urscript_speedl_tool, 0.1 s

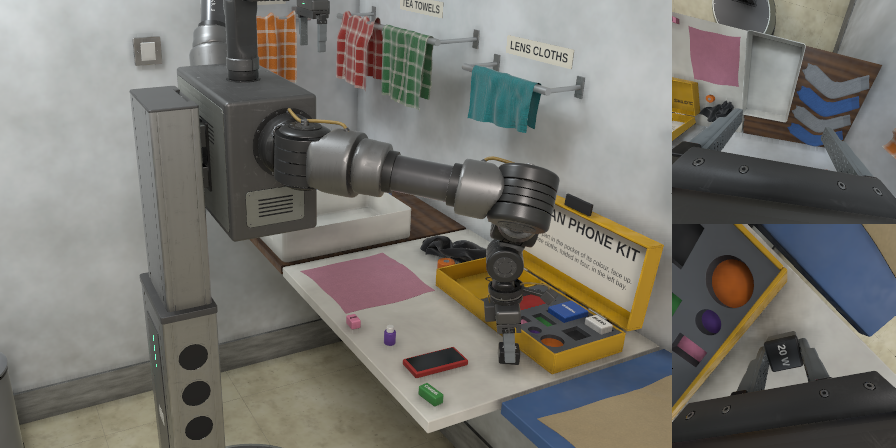R 364 831 1286, 14 99 -2, -15 0 -99, 41. L -61 331 2009, 0 100 0, -43 0 90, 110. Base. Camera 1648, 0 39 92, 100 -1 0

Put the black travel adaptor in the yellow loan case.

speedl(in_tool([0.038, -0.010, -0.158, 0.00, 0.00, 0.00]), a=5) # right
rq_move(173) # right
speedl(in_tool([0.000, 0.000, 0.000, 0.00, 0.00, 0.00]), a=5) # left
rq_move(0) # left
set_base([0.000, 0.000, 0.00])
